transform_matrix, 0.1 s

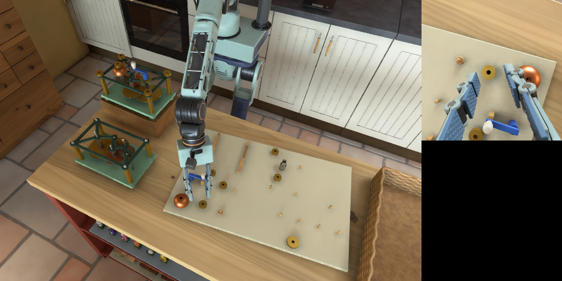R 729 231 905, 27 21 -94, 61 -79 0, 42. Base. Camera 1120 446 1703, -58 -26 -77, -43 90 1
matrix: 0.744 0.610 0.274 0.729 0.573 -0.793 0.209 0.231 0.344 0.002 -0.939 0.905; gripper: 0.042
base: 0.000 0.000 0.000

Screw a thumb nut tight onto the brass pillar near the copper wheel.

matrix: 0.738 0.612 0.284 0.730 0.573 -0.791 0.215 0.242 0.356 0.004 -0.934 0.890
